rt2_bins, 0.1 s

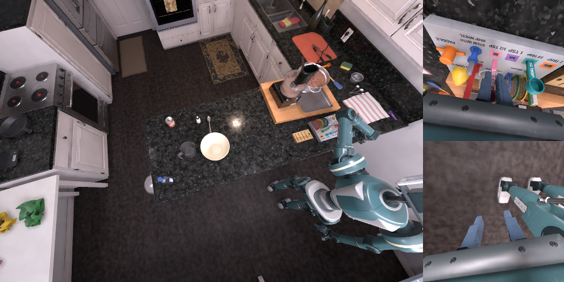R 3 -335 478, -8 26 -96, -21 94 28, 40. L 443 386 1013, 9 56 -82, -98 17 1, 10. Base. Camera -736 439 2173, 11 31 -94, 89 -45 -4

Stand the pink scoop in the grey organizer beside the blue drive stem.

0 128 128 128 128 128 128 161 128 127 127 128 128 128 241 128 128 128
